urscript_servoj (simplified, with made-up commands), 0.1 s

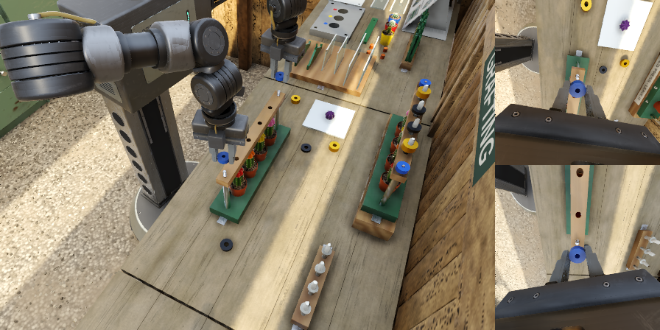R joints 127 24 -112 117 -69 27 -116, 460 -170 242, 0 1 -100, 89 45 0, 29. L joints 126 26 -103 131 -71 26 112, 392 162 243, 0 0 -100, 99 12 0, 28. Torso joints 709. Camera 818 -540 847, -38 49 -78, 79 61 0
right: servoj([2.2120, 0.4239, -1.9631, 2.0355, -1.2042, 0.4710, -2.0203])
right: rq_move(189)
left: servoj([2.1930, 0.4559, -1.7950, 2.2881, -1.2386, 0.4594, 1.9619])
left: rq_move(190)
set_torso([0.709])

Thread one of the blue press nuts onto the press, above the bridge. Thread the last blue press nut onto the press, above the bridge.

right: servoj([2.1846, 0.4256, -1.9704, 2.0450, -1.1952, 0.4381, -2.0134])
right: rq_move(255)
left: servoj([2.1622, 0.4474, -1.8053, 2.2938, -1.2338, 0.4209, 1.9704])
left: rq_move(254)
